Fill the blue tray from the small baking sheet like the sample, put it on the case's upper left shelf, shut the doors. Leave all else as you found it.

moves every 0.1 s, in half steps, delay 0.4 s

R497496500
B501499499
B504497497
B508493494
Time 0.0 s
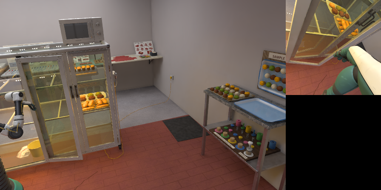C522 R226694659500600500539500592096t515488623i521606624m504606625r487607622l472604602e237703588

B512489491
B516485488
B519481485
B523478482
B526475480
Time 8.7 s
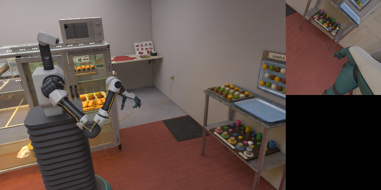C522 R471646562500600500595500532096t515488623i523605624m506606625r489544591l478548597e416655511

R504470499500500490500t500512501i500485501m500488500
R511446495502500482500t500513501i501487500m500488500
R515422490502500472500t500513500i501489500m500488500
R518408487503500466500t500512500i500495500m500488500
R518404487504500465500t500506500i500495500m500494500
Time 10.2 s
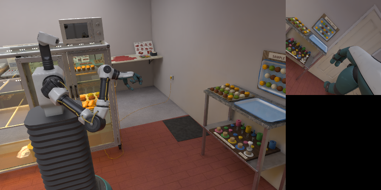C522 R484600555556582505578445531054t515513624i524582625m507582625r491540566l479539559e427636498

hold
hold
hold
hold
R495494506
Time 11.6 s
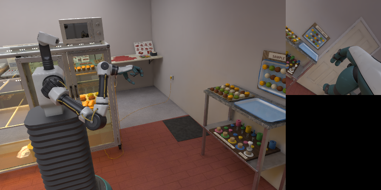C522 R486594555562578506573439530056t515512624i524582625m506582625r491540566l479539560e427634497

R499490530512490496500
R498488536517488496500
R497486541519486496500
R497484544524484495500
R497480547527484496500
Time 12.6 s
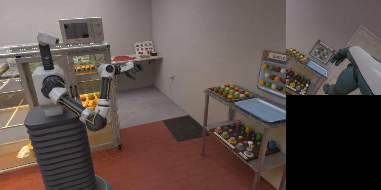C522 R486589571562568539564428525056t515512624i524582625m506582625r491540566l479539560e427638502

R484456546550476498500
R482454540553476499500
R479450532557474501500
R480446524560474501500
R482444513561474503500
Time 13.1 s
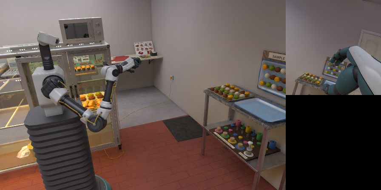C522 R483580584552547572560420509056t515512624i524582625m506582625r491540566l479539560e425644508

R486444500565476505500
R489446488568476506500
R493450476573476507500
R497454461576476507500
R504462448580476512500
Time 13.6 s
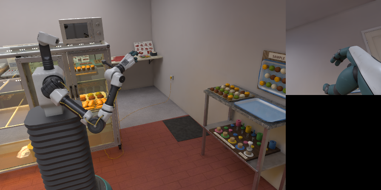C522 R478565590532503595563425481056t515512624i524582625m506582625r491540566l479539560e422650515

R513470432588472516500
R521480416597462522500
R534494402607452527500
R548510399611444529500
R557528405610442527500
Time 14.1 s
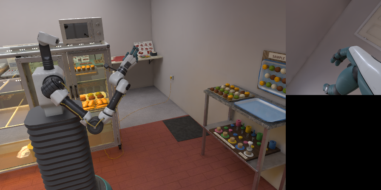C522 R479553578515443581576455454056t515512624i524582625m506582625r491540566l479539560e417656525

R562544411608442524500
R565560422607446519500
R569578431607450519500
R567590442606454518500
R565604456605460516500
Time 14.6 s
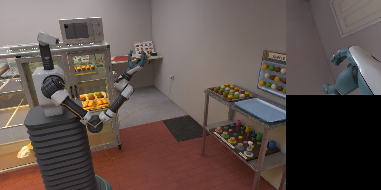C522 R491556551512401509598510481056t515512624i524582625m506582625r491540566l479539560e414659534

R561616469606466515500
R558626481605472516500
R550628494602478516500
R543634509600484517500
R533634523598488516500
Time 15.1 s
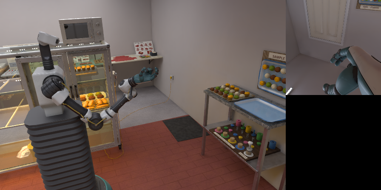C522 R510583534537432436592517534056t515512624i524582625m506582625r491540566l479539560e413659543

R524634534596494517500
R517630544596498520500
R511622553590500522500
R504614564586504524500
R496602570580506526500
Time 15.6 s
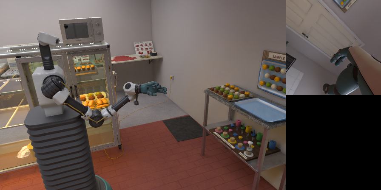C522 R521624536551516416586489550056t515512624i524582625m506582625r491540566l479539560e412658551

R491588573573508527500
R483576573565508525500
R480566571557508525500
R478556570553508526500
R476548566546510526500
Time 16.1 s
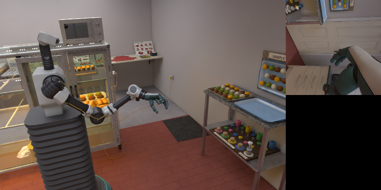C522 R522651552539572443591478535056t515512624i524582625m506582625r491540566l479539560e412655556

R474540560540510525500
R475532555533508523500
R478524548528506519500
R480518541524506517500
R482514533519504513500
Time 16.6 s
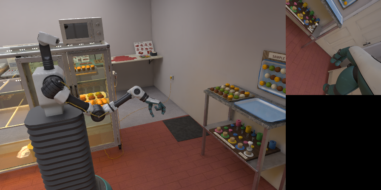C522 R515668571514597481598489518056t515512624i524582625m506582625r491540566l479539560e412653560

R484508526515504511500
R487506519510502507500
R493500510505502504500
R496498505
hold
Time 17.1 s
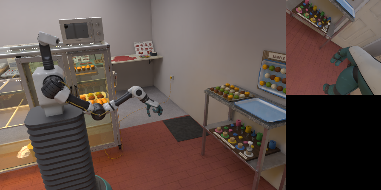C522 R511673580502600498599498513056t515512624i524582625m506582625r491540566l479539560e413652562

hold
hold
hold
hold
R497496500
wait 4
B502501500
B504502500
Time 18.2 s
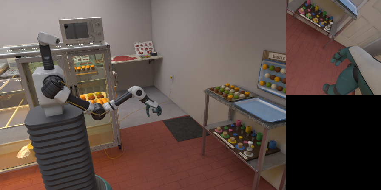C522 R510673582500600500599500512056t515512624i524582625m506582625r491540566l479539560e413652562

B507503500
B510503500
B512504500
R498498501 B514505500
B516506500
B518507500
B521508500
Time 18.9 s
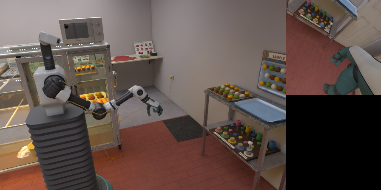C522 R513673584500600500599500512056t515512624i524582625m506582625r491540566l479539560e416652565

B523509500
B525510500
B527510500
B529511500
B531512500
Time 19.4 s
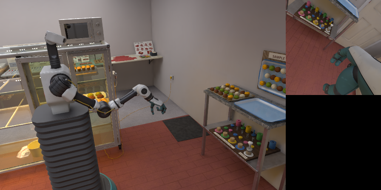C522 R520673590500600500599500512056t515512624i524582625m506582625r491540566l479539560e424652572

B533513500
B534513500
B536514500
B538514500
B540515501
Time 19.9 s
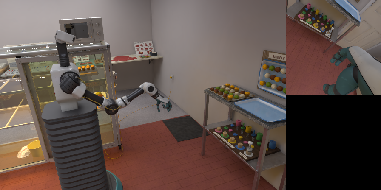C522 R533673601500600500599500512056t515512624i524582625m506582625r491540566l479539560e438652583

B541515501
B542516500
B544517500
B545517500
B546517500
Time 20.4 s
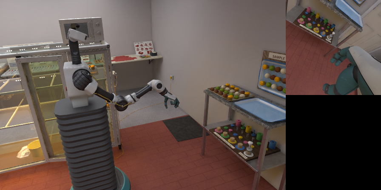C522 R550673615500600500599500512056t515512624i524582625m506582625r491540566l479539560e455652597

B548518500
B548519500
B550519500
B551519500
B552519500
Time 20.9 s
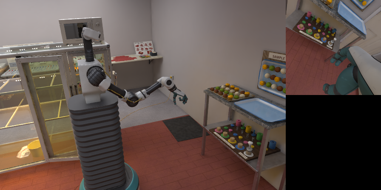C522 R570673631500600500599500512056t515512624i524582625m506582625r491540566l479539560e475652613

B552520500
B552520500
B553520500
B553520500
B553521500
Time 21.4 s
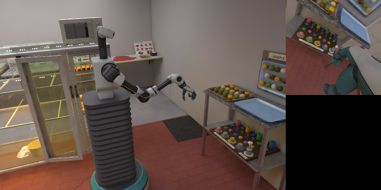C522 R592673649500600500599500512056t515512624i524582625m506582625r491540566l479539560e497652631

B554521500
B554520501
B553520501
B553520500
B553520500
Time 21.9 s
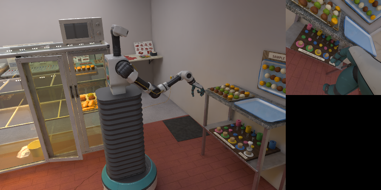C522 R615673668500600500599500512056t515512624i524582625m506582625r491540566l479539560e521652651

B553520500
B551520500
B552520500
B551519500
B550518500
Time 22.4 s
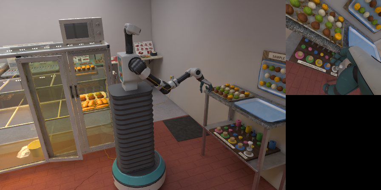C522 R639673688500600500599500512056t515512624i524582625m506582625r491540566l479539560e544652670

B549519500
B548518500
B547518500
B546517500
B544517500
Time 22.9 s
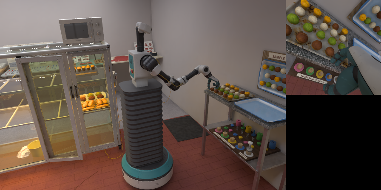C522 R661673707500600500599500512056t515512624i524582625m506582625r491540566l479539560e566652689

B542516500
B541516500
B540515500
B539515500
B536514500
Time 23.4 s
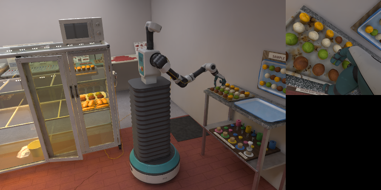C522 R683673725500600500599500512056t515512624i524582625m506582625r491540566l479539560e586652705

B534513501
B533512501
B531512500
B529511500
B527510500
